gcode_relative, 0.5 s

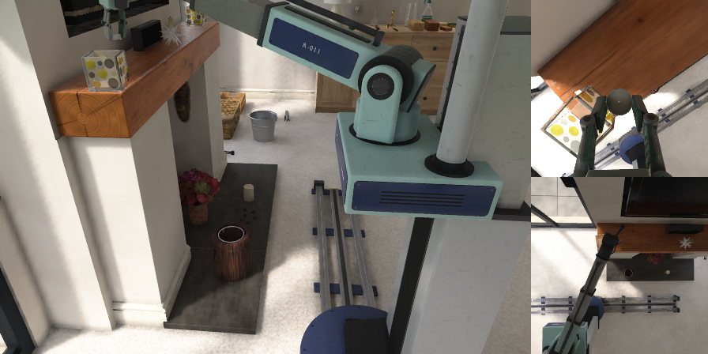R 845 -381 1191, 22 -15 -96, -56 -83 0, 36. Base. Camera 242 876 1395, 9 -87 -49, -100 -10 -1

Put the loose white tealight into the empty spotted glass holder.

G91 G1 X3.7 Y70.6 Z0.4 A2.7 B4.3 C-0.2 S33.9
